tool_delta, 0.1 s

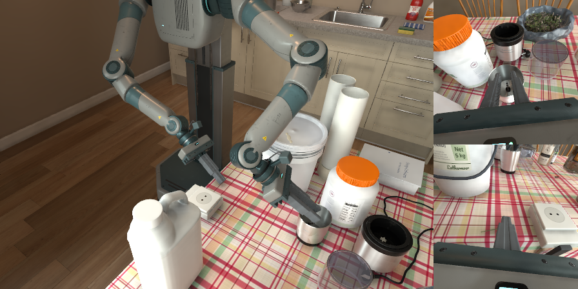R 15 720 763, 63 51 -59, -68 -1 -74, 0. L 272 635 541, 76 61 -22, -28 0 -96, 24. Camera 736, 0 59 80, 100 0 0

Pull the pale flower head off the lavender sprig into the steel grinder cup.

R499501501500500500500 L501500500
